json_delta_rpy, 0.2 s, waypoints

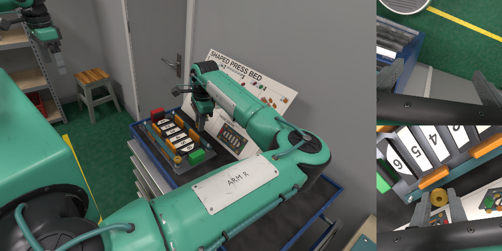R 595 -19 89, -1 -1 -100, 53 85 -2, 27. L 297 380 275, 0 0 -100, 0 100 0, 110. Base. Camera 109 -388 593, 58 50 -64, 69 -73 5

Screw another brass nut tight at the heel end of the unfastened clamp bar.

{"right": {"position": {"x": 8.2, "y": 49.8, "z": 0.0}, "rotation": {"roll": 0.4, "pitch": -0.1, "yaw": 22.4}, "grip": 0.15}, "left": {"position": {"x": 0.0, "y": -0.3, "z": 0.0}, "rotation": {"roll": 0.0, "pitch": -0.1, "yaw": 0.0}}, "base": {"forward": 0.1, "left": -0.2, "turn_left": 0.0}}
